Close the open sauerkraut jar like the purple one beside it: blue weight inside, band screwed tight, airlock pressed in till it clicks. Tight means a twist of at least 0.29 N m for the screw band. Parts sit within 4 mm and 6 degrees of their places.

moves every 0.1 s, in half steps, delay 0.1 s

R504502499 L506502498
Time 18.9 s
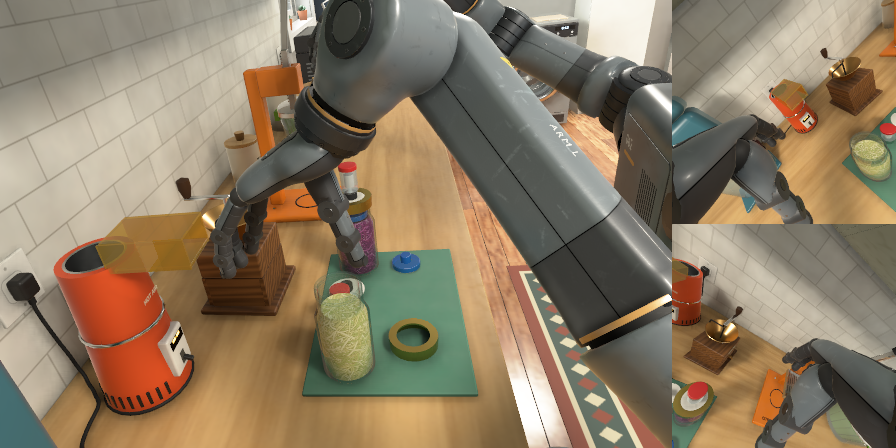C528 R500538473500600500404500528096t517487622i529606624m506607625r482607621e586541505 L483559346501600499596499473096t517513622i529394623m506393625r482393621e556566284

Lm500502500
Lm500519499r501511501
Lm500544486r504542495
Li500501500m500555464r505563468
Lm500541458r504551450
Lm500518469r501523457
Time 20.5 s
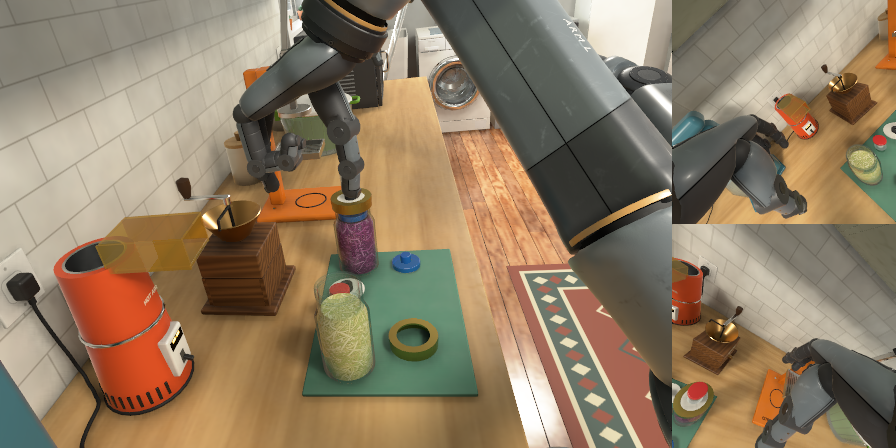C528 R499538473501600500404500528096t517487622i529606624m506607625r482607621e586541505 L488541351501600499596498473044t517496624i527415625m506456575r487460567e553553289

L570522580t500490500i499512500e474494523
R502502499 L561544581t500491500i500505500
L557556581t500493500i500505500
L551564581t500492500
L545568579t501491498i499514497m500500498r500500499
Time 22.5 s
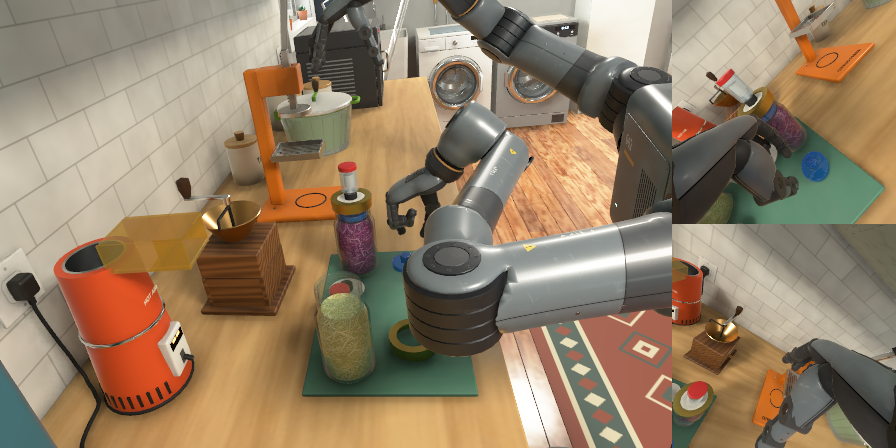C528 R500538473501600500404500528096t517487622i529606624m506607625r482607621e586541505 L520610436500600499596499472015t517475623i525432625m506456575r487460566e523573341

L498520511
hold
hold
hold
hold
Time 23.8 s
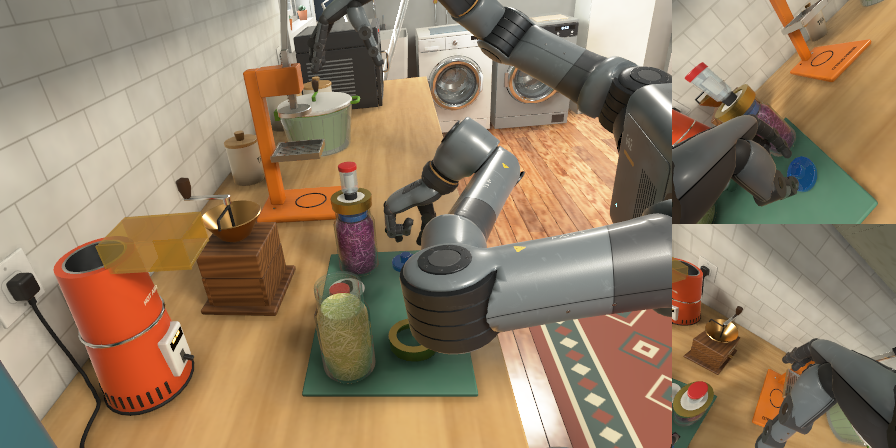C528 R500538473501600500404500528096t517487622i529606624m506607625r482607621e586541505 L519617440500600500596500472015t517475623i525432625m506456575r487460566e523576344

L492546497e502512493
L499540498e502510499
L502524499500500500500e502512499
hold
hold
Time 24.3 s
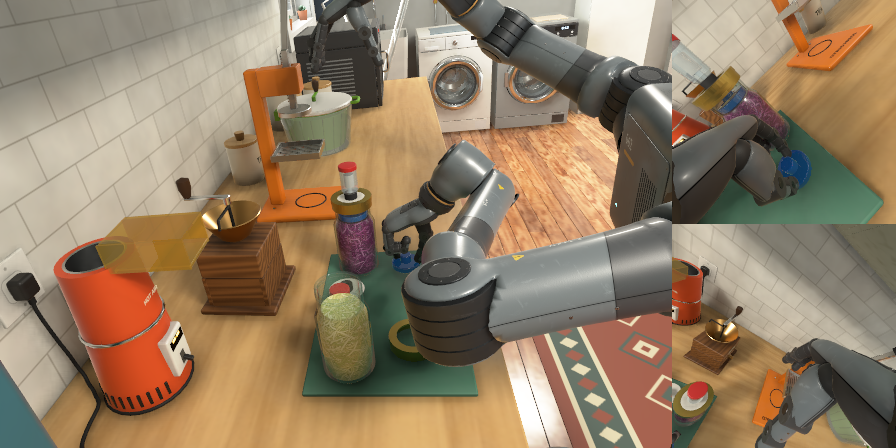C528 R500538473501600500404500528096t517487622i529606624m506607625r482607621e586541505 L517626440500600500596500472015t517475623i525433625m506456575r487460566e523579343

hold
Lt500498500i500501500
L504504499500498500500t500496500i499504500
Lt500496500
L504504499499498498500t500496500
L502504499499496498500t501499500i500501500
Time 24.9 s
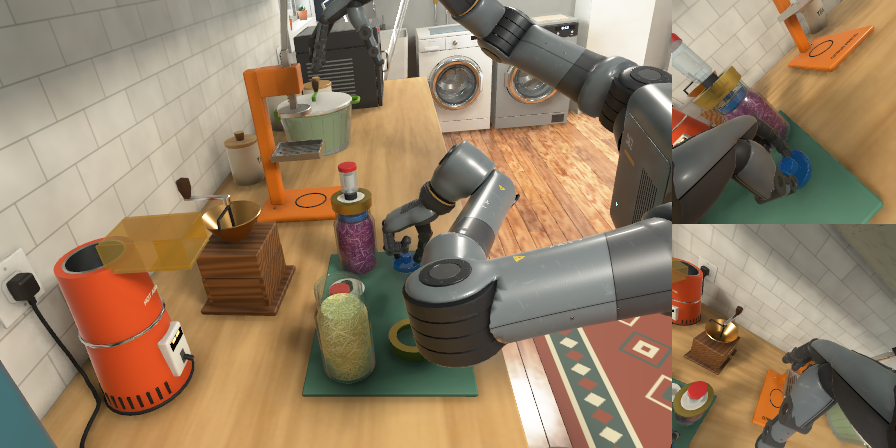C528 R500538473501600500404500528096t517487622i529606624m506607625r482607621e586541505 L517626440500600500596501473012t516473624i525434625m506456575r487460566e523579343

Lt501495499i500505499m500500498r500500499
L504504499498496501500t501494498i499506498m500500497r500500497
Lm500500497
L502504499500496500500t501494499i500506498m500500497r500500497
Lt501495499i500507498m500500497r500500497
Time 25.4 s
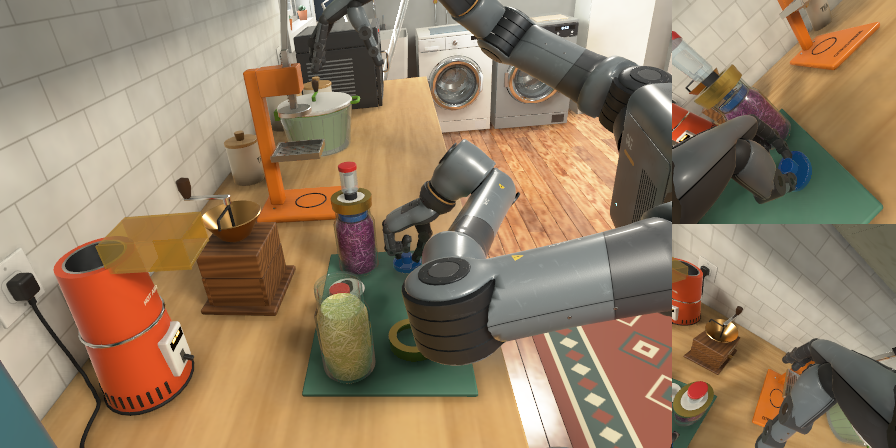C528 R500538473501600500404500528096t517487622i529606624m506607625r482607621e586541505 L517626440500600500597500476008t517470622i525436624m506456572r487460564e523580344

Lt501493499i499507498m500500497r500500497
Li499508498m500500497r500500497
Lt501492498m500500497r500500497
Li499509498m500500497r500499498
L504500499m500500497r500499498
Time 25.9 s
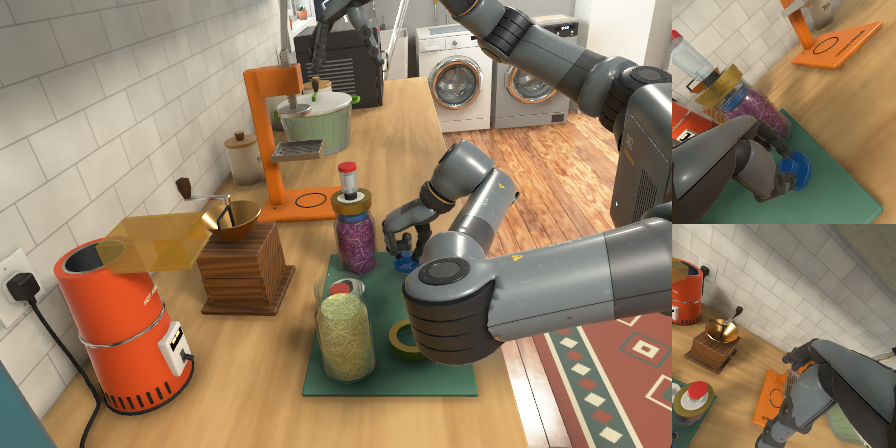C528 R500538473500600500404500528096t517487622i529606624m506607625r482607621e586541505 L517626440500600500597500477006t516469623i525437624m506456567r487460559e523580344

L505478496
L505452490m500499498r500499499
L508428471
L510416453t502491498i499509497r500499499e498460462
L509416439500502500500
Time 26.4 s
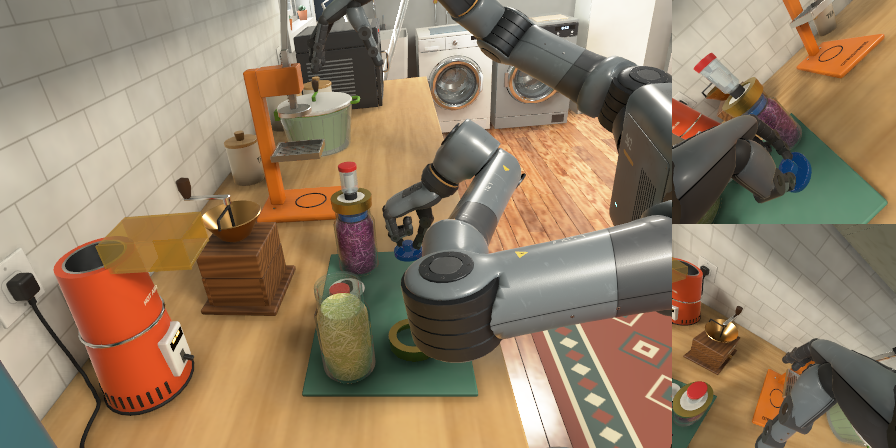C528 R500538473501600500404500528096t517487622i529606624m506607625r482607621e586541505 L518614436500600500597500477007t516469623i525438625m506455564r487458557e523576342

L506420431
L502424426
L496426424497502499500
L489430423
L482432421
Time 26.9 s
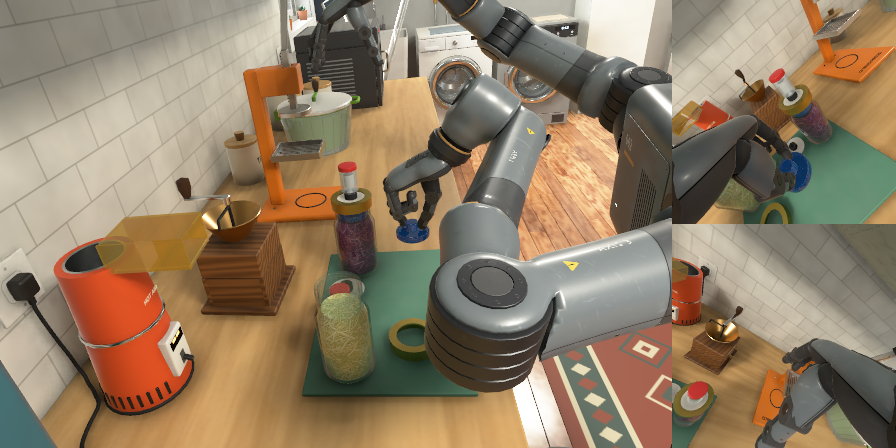C528 R500538473501600500404500528096t517487622i529606624m506607625r482607621e586541505 L518593417500600500597500475006t516469623i525438624m506455564r486458557e526567324

L473436420500502500500
L467440420e544472425
L457446422
L450452425
L439464425498502501500
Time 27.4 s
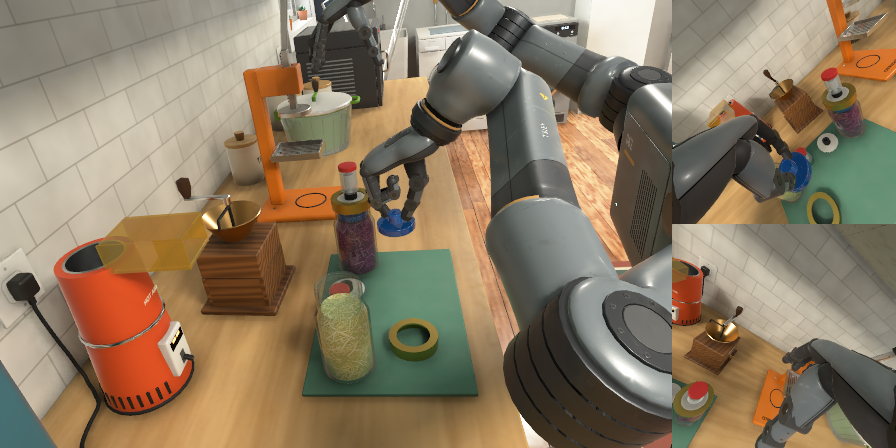C528 R500538473501600500404500528096t517487622i529606624m506607625r482607621e586541505 L509577395500600500597500474006t516469623i525438624m506455564r486458557e537559303

L430480430
L428508440
L430534452500500500500
L452550469500502500500
L477552485
